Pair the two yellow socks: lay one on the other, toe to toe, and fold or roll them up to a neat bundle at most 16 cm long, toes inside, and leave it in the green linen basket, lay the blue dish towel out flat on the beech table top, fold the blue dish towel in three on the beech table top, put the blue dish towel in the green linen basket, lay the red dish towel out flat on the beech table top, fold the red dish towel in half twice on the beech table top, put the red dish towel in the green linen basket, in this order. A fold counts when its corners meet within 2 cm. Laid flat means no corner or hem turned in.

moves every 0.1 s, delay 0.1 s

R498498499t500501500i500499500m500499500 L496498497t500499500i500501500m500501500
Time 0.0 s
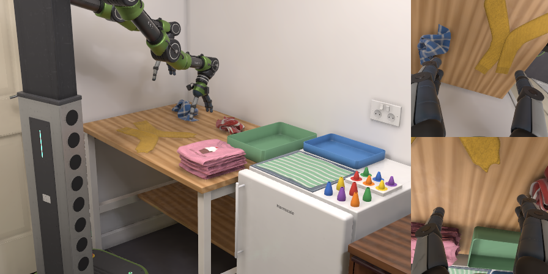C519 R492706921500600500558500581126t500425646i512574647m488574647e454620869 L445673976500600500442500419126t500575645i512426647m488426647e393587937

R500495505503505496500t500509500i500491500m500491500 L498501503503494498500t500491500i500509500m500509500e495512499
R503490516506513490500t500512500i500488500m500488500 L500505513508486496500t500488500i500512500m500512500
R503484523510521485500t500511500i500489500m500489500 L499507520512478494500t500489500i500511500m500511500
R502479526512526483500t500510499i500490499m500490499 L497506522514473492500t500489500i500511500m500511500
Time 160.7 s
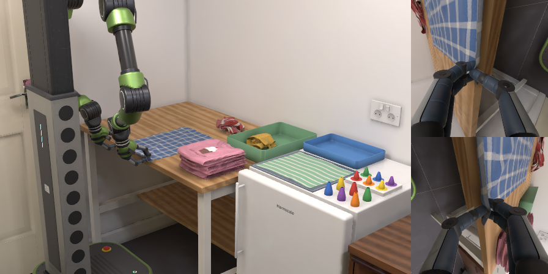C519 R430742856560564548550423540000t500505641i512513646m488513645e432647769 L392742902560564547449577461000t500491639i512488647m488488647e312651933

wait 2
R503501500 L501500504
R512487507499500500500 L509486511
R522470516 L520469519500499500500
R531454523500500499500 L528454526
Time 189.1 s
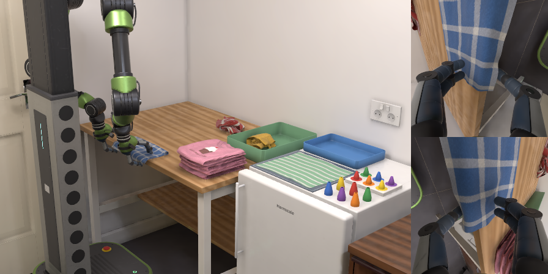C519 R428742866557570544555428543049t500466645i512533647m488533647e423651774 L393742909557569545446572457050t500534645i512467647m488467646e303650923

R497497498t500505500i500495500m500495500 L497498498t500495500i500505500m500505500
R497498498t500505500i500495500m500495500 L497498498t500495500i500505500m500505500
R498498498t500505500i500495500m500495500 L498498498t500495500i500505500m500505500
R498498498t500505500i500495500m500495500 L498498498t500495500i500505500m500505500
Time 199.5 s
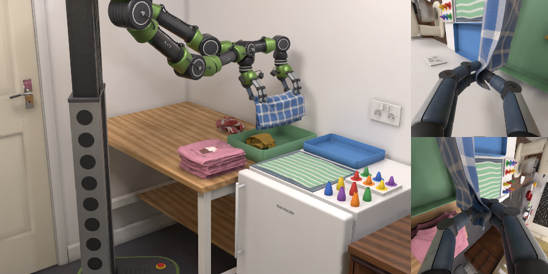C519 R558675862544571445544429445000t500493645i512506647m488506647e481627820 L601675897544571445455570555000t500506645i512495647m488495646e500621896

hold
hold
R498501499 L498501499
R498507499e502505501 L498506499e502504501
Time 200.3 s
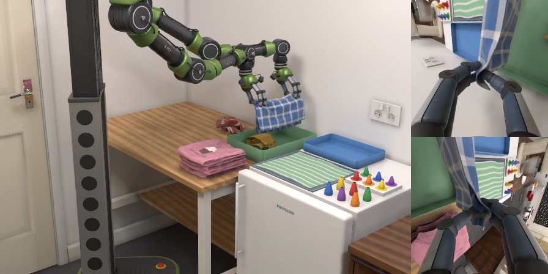C519 R558681862544571445544429445000t500493645i512506647m488506647e481633820 L601682896544571445455570555000t500506645i512495647m488495646e500627896

R499530499e502526501 L499529499e503524501
R499529499e502526501 L498528499e502525501
R498528498e502526501 L498527499e502525501
R498527498e502526501 L498526499e502524501
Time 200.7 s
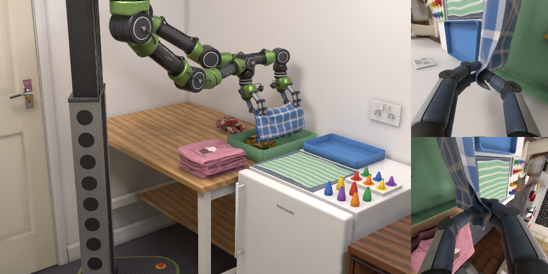C519 R558692862544571445544429445000t500493645i512506647m488506647e481643820 L601692897544571445455570555000t500506645i512495647m488495646e500636896

R499525498e502525501 L498525499e502524501
R499525499e502525501 L498525498e502524501
R499526499e502525501 L498526498e503524500
R499526499e502525501 L499526498e503524501
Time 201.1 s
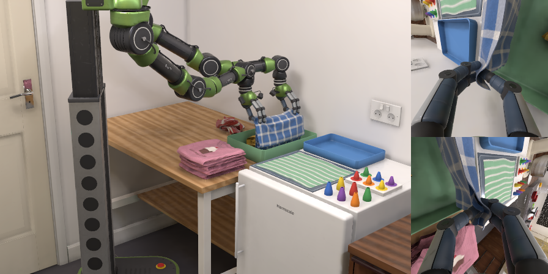C519 R558701862544571445544429445000t500493645i512506647m488506647e481651820 L601702896544571445455570555000t500506645i512495647m488495646e500645896

R499524499e502526501 L499524499e503524501
R499519499e502524501 L499519499e502524501
R499512499 L498511499
hold
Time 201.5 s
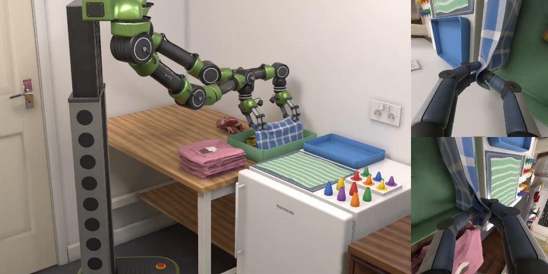C519 R558707862544571445544429445000t500493645i512506647m488506647e481660820 L601708896544571445455570555000t500506645i512495647m488495646e500654896

hold
R498500498
hold
hold
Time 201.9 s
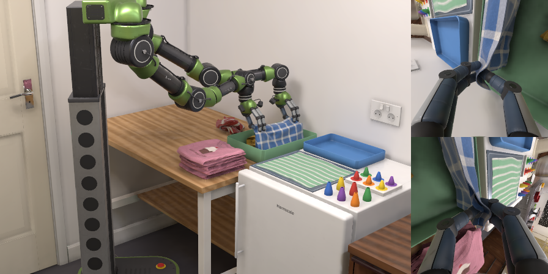C519 R558708862544571445544429445000t500493645i512506647m488506647e481660820 L600708896544571445455570555000t500506645i512495647m488495646e499654896

hold
R503513496502501501500 L504512496
R506526495503501503500 L508525494500501500500
R505536497505501504500 L506535497498501498500
R501539502506501505500 L500539502494501495500
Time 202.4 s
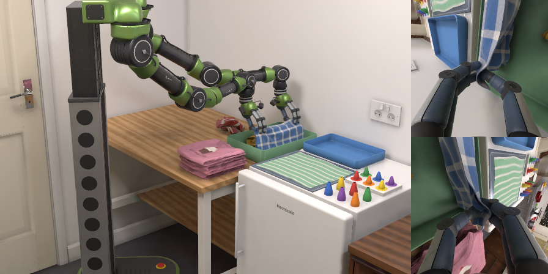C519 R559713861542572446545431443000t500493645i512506647m488506647e482659820 L602713895543571444456571555000t500506645i512495647m488495646e503650896

R494537509507500505500 L492539510492500492500
R488534514507500505500 L486535516491499490500
R484530517507500505500 L483531518
R484527516507500505500 L482526518499498497500
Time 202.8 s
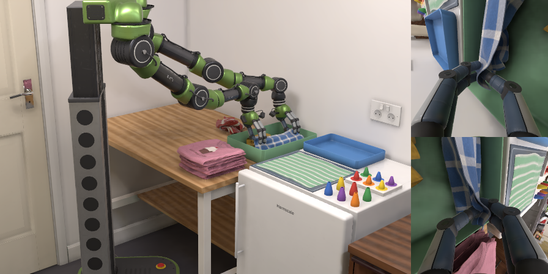C519 R557725865538578451548438439000t500493645i512506647m488506647e484657821 L601725899548562439462578549000t500506645i512495647m488495646e500651901

R485524516508500505500 L483524516503498500500
R486522514507500505500 L484522515505497501500
R489516510 L488515510504498501500
R493508505503500502500
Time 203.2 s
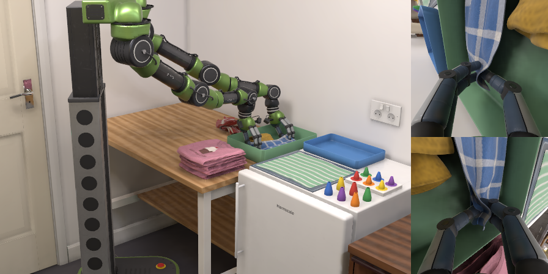C519 R553733870533584456552445434000t500493645i512506647m488506647e485654823 L596734904550563441461578550000t500506645i512495647m488495646e497655902

hold
hold
L498499499501500500500
hold
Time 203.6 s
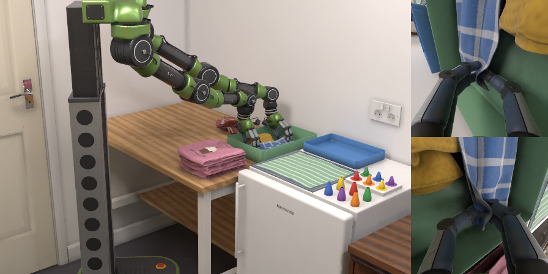C519 R552735872532585458552447433000t500493645i512506647m488506647e485653824 L596735906551564442461577550000t500506645i512495647m488495646e497655903

hold
hold
hold
hold
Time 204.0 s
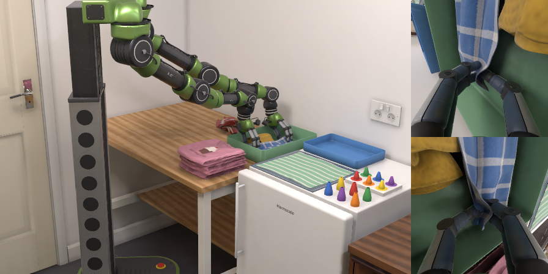C519 R552735872532585458552447433000t500493645i512506647m488506647e485653824 L596735906550564442461577551000t500506645i512495647m488495646e497655903

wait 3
R498498498 L497497498
R498497499t500526483i500478487m500479488 L497496499t500474483i500521488m500520489
R497496499t500510493i500492494m500493495 L496495499t500490494i500507495m500506496
R497495501t500494499i500506498m500506499 L496494501t500507500i500493499m500493500
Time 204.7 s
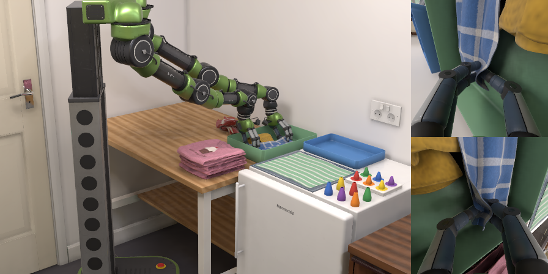C519 R552735872532585458552447433000t500493645i512507647m488506646e485654823 L596735906550564442461577551000t500506645i512494647m488495646e497656902

R495495502t500489501i500509500m500510500 L494494502t500511501i500490500m500489501
R494493504t500488502i500510500m500511501 L493493504t500513501i500489500m500488501
R491489508m500508501 L490490507t500509501i500492501m500492501
R489483510t500497500i500503500m500503500 L488483510501500501500t500503500i500497500m500497500
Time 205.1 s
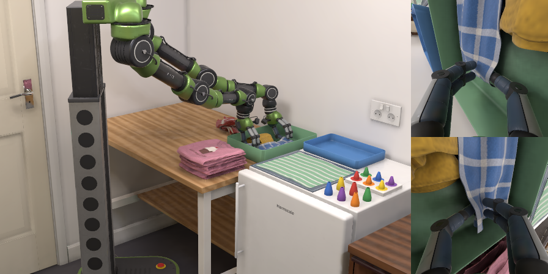C519 R550732874532585458552447433018t500482645i512517646m488517647e484654824 L594732908550564443461576551018t500518645i512483646m488483647e494659902

R490472506501500500500t500501500 L493471508505500505500
R492463498502500501500m500499500 L499461504510501509500t500499500m500501500
R494456492503500502500t500501500 L506453500514502513500t500499500
R496453489504500503500 L509450498516502515500
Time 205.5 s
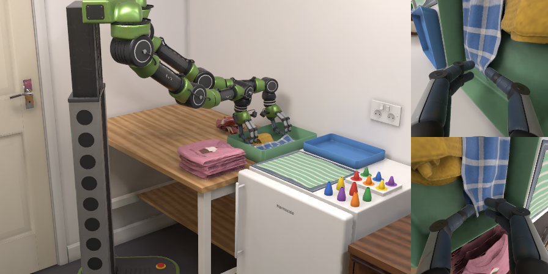C519 R548723875532586460553449432016t500483645i512517646m488517646e481660821 L593723910545573448455569557017t500518645i512483646m488483647e494659901

R496452488504500503500 L510450498517501516500
R496455489 L509452498516501515500
R496467492502500502500 L505464498512501511500
R497481495
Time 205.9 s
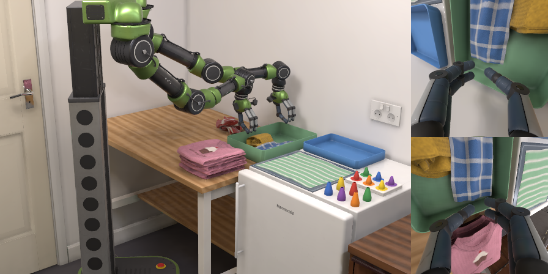C519 R547709872530588463554453430016t500483645i512517646m488516646e480663818 L596709910531587461447550568017t500517645i512483646m488484647e504647898

hold
hold
hold
hold
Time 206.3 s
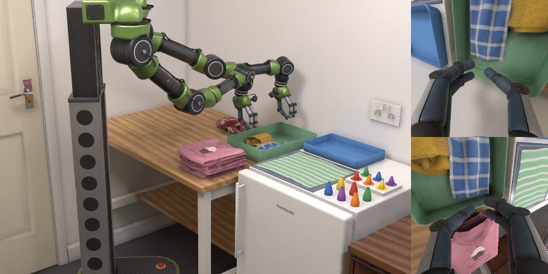C519 R547707871529589464555454430016t500483645i512517646m488516646e480663818 L596707910529588463446547570017t500517645i512483646m488484647e505645897

R499497492502501497500t500493500i500506500m500507500 L492497494497492496500t500507500i500494500m500493500
R498495485505502494500 L485495489493485492500
R497493479507502492500 L478494484490478489500i500494500
R496491475509503490500 L473491481488474487500
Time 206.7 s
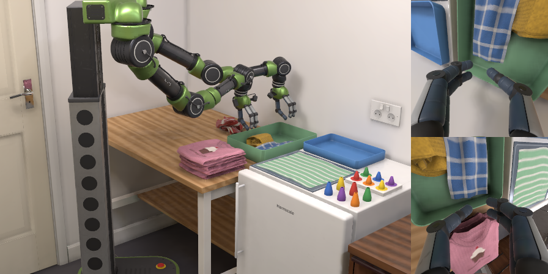C519 R547706868532589467551454428028t500477645i512522646m488522647e477668814 L594706908539584463441554560028t500523645i512478646m488478647e498657896

R496490472509503489500 L470491478487471485500
R497490471510503488500 L469491477486469484500
R497490470510503488500 L469491476486469484500
R497490470510503488500 L470491476485469484500
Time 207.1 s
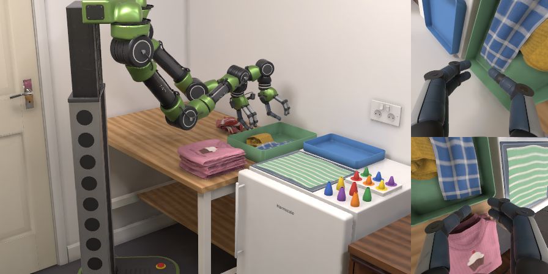C519 R546703860543587475543457421029t500476645i512523646m488523647e471678805 L585703901564571470436571530030t500524645i512477646m488477647e480675892

R497490470510504489500 L470491476484469487500
R497490469511504491500 L469490475482470491500
R497490468512504493500 L469489475480471497500
R497489467513504494500 L468489474477472502500
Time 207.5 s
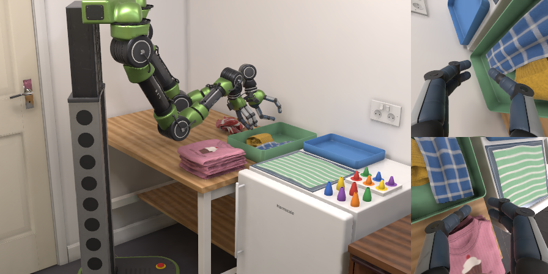C519 R546699849551584485535464413029t500476645i512523646m488523647e464685795 L575699893580558484441580489030t500524645i512477646m488477647e464686887

R498489466514504495500 L468489473475473506500
R497490465514504495500 L468490473474474507500
R497491465514504495500 L468490474474474508500
R497492465514504495500 L468492474474474508500
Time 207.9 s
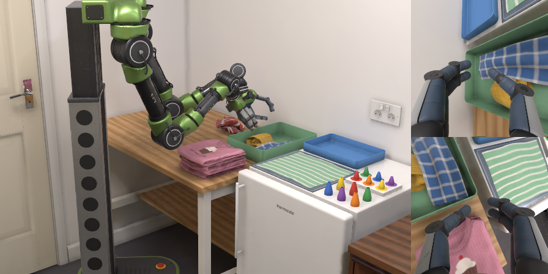C519 R545697840555583495530475408029t500476645i512523646m488523647e457689785 L566697886580560491443569455030t500524645i512477646m488477647e456689884

R497492466513504496500 L468493474474474509500
R497494467512504497500 L469494475474474509500
R497495468510505498500 L470495476474474510500
R498497469509505499500 L471496476474475511500
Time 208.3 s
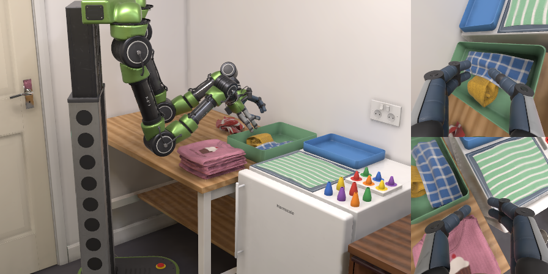C519 R545695828558581504524488404029t500476645i512523646m488523647e451692777 L555695877574567497458543420030t500524645i512477646m488477647e448692881

R498498469509505499500 L471497476474475511500
R498499469509505499500 L471498476475474511500
R497499469509505498500 L471499477475474511500
R497499469509505498500 L471499477475474512500
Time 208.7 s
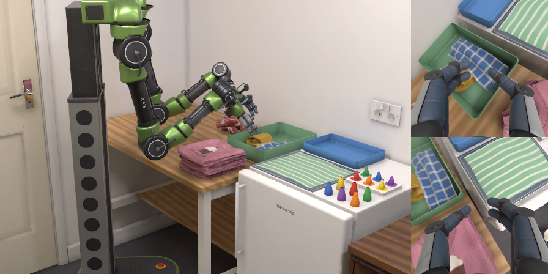C519 R544694820559580509520497402029t500476645i512523646m488523647e445694773 L547694870567574498477518404030t500524645i512477646m488477647e440694880

R498499473507504499500 L475499480478478510500
R499499482 L483499487485486506500
R499500491 L491499493492493503500
R499500497501501500500
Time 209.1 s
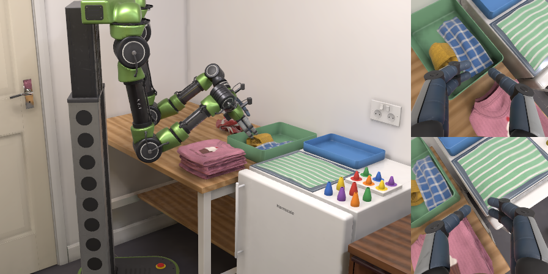C519 R544694813560579512516503401029t500476645i512523646m488523647e441694770 L541694865562579495496497400030t500524645i512477646m488477647e433695879

hold
hold
hold
B499503506
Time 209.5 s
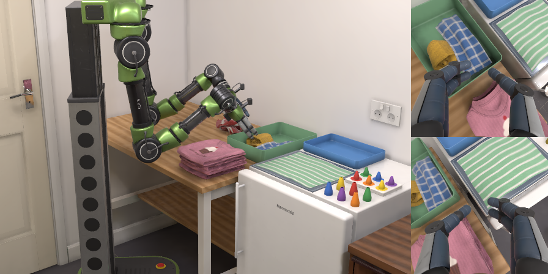C519 R544694813560579512516503401029t500476645i512523646m488523647e441694770 L541694865561579495496496400030t500524645i512477646m488477647e433695878

B497510518
B495518532
B493525544
L498500505 B492530554
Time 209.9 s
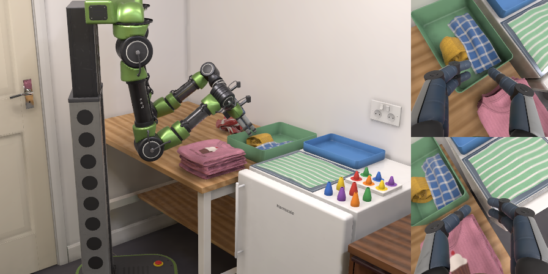C519 R542694831559579518524504403030t500476645i512523646m488523647e443694780 L534694883561579501505497400030t500524645i512477646m488477647e425695887

B490535563
B488539570
B487541574
B487540574
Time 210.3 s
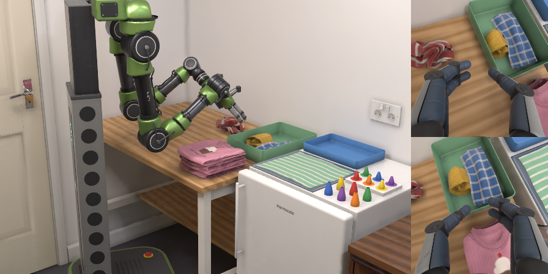C519 R531694875554579529544503410030t500476645i512523646m488523647e444694804 L512694924560579513526496403030t500524645i512477646m488477647e405695905

B487539573
B488538569
B490534562
B492529553
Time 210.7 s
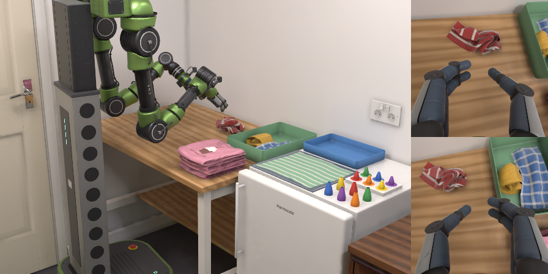C519 R510694915547579539561503421030t500476645i512523646m488523647e440694828 L481694960556579525545496411030t500524645i512477646m488477647e381695919

B493523542
B495516529
B498509516
hold
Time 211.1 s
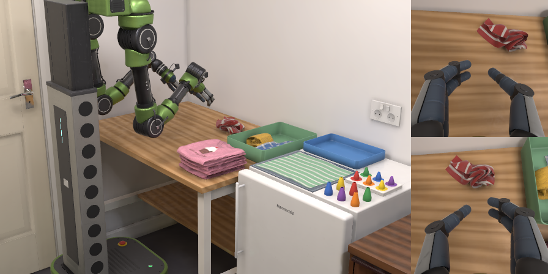C519 R497694932543579544568503427030t500476645i512523646m488523647e437694838 L465694973554579530553496415030t500524645i512477646m488477647e369695923

hold
hold
hold
hold
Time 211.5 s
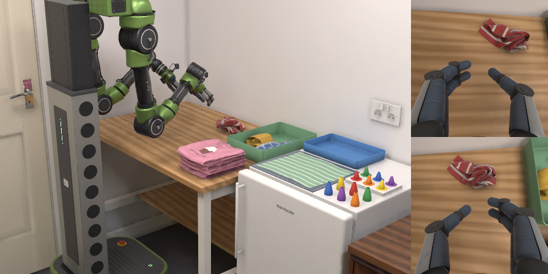C519 R498694931543579544569503427030t500476645i512523646m488523647e437694838 L466694973553579530553496415030t500524645i512477646m488477647e369695923

hold
hold
hold
hold
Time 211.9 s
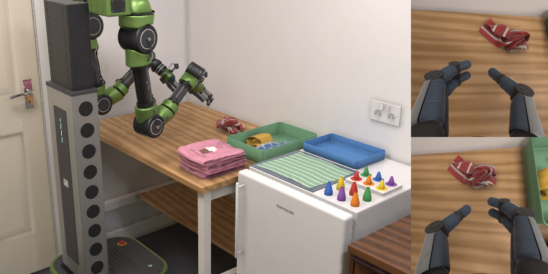C519 R498694932543579544569503427030t500476645i512523646m488523647e437694838 L466694973553579530553496415030t500524645i512477646m488477647e369695923

L516504507495493502500t500499500m500501500
L532509514491485504500t500491497i500506498m500507498
L546513520487480506500t500497500i500503500m500504500
L551514522486477506500t500493498i500506499m500506498
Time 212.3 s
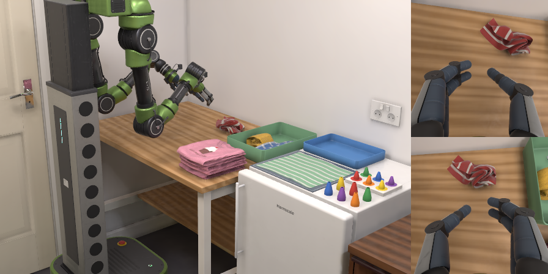C519 R498694932543579544569503427030t500476645i512523646m488523647e437694838 L473697977547583530563492423022t500519644i512480646m488481646e376693928

L552514523485477506500t500484494i500513496m500513496
L552513523485476506500t500498500i500501500m500502500
L552513524486476506500t500493498i500505499m500506499
L553514523486476506500t500510504i500494503m500493503
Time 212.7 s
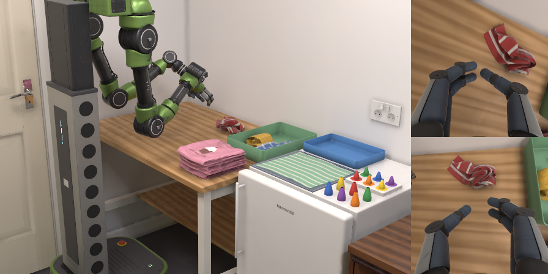C519 R498694932543579544569503427030t500476645i512523646m488523647e437694838 L490702985533591525582486444009t500512643i512486645m488487645e391688937

L553514524486476507500
L553514524485476506500i500495502
L552514524485476506500
L549513523486478506500
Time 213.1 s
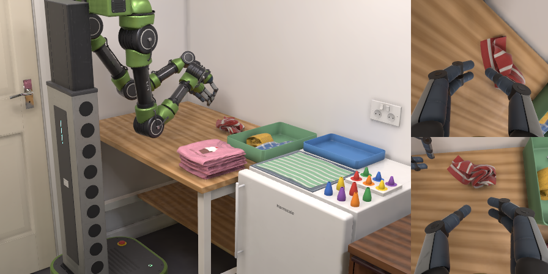C519 R498694932543579544569503427030t500476645i512523646m488523647e437694838 L507707992519597517594486470021t500519645i512482647m488482647e408679945

L535509516490484504500
hold
L506501503
hold
